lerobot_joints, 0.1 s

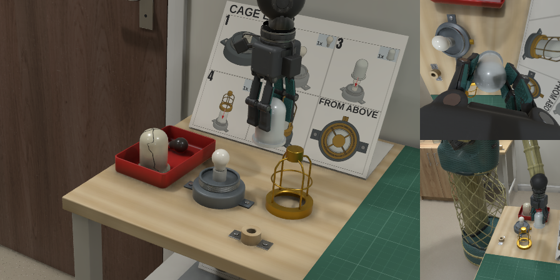R joints 126 -6 -22 99 -142 36 44, 761 -358 139, 1 0 -100, 100 9 1, 54. Torso joints 718. Camera -117 -1219 678, 58 69 -44, 78 -63 5
{"j1.pos": 125.9, "j2.pos": -6.1, "j3.pos": -21.6, "j4.pos": 98.6, "j5.pos": -141.7, "j6.pos": 35.6, "j7.pos": 43.7, "grip.pos": 48, "t1.pos": 717.6}

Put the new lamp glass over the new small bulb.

{"j1.pos": 130.5, "j2.pos": -5.1, "j3.pos": -20.1, "j4.pos": 104.7, "j5.pos": -144.5, "j6.pos": 33.0, "j7.pos": 24.6, "grip.pos": 45, "t1.pos": 718.3}
